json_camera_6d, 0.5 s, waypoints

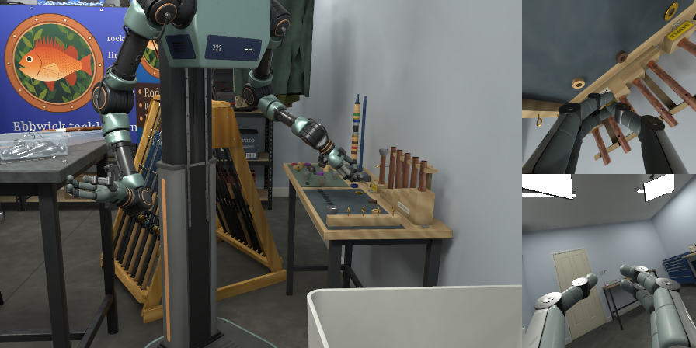R -443 19 1102, -34 -26 -90, -93 20 30, 31, tips 0 -25 145, 12 23 147, -12 23 147. L 355 8 1653, 74 64 22, 38 -66 65, 0, tips 0 5 144, 12 -1 145, -12 -2 146. Base. Camera 496, 1 -97 -22
{"right": {"position": [-0.443, 0.019, 1.102], "rotation": [-0.103, -0.943, 0.316, -0.934, 0.201, 0.296], "gripper": 0.031, "thumb": [0.000, -0.025, 0.145], "index": [0.012, 0.023, 0.147], "middle": [-0.012, 0.023, 0.147]}, "left": {"position": [0.355, 0.008, 1.653], "rotation": [-0.563, 0.397, 0.725, 0.377, -0.658, 0.652], "gripper": 0.000, "thumb": [0.000, 0.005, 0.144], "index": [0.012, -0.001, 0.145], "middle": [-0.012, -0.002, 0.146]}, "base": [0.000, 0.000, 0.000]}

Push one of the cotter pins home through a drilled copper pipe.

{"right": {"position": [-0.443, 0.019, 1.102], "rotation": [-0.103, -0.943, 0.316, -0.934, 0.201, 0.296], "gripper": 0.031, "thumb": [0.000, -0.025, 0.145], "index": [0.012, 0.024, 0.147], "middle": [-0.012, 0.023, 0.147]}, "left": {"position": [0.434, -0.064, 1.774], "rotation": [-0.096, 0.471, 0.877, 0.116, -0.869, 0.480], "gripper": 0.000, "thumb": [0.000, -0.002, 0.141], "index": [0.012, 0.004, 0.143], "middle": [-0.012, 0.005, 0.143]}, "base": [0.000, 0.000, 0.000]}
